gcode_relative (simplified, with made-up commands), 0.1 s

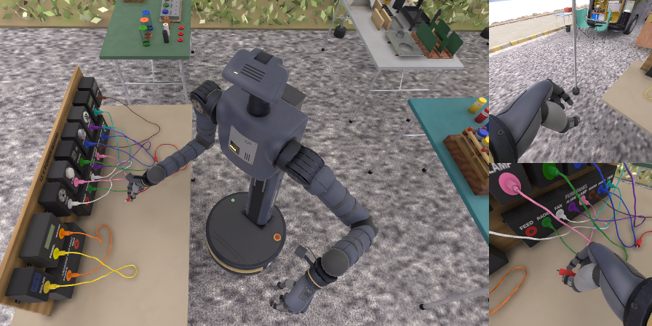R 459 -346 861, 61 5 -79, -20 -95 -22, 3, tips 16 34 125, 16 60 126, 7 45 64, -10 43 57, -21 41 52. L 402 394 1115, 18 -49 -85, -94 -35 0, 14, tips 15 -26 125, 15 -67 125, 7 -43 74, -10 -40 66, -21 -39 60. Base. Camera 625 393 2057, -46 -34 -82, -66 75 6

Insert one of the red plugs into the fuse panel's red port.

T1 G91 G1 X9.9 Y-6.9 Z-0.8 A-0.4 B-0.7 C-5.5 S0.0
T2 G91 G1 X0.0 Y0.0 Z0.0 A0.0 B0.0 C0.0 S13.4
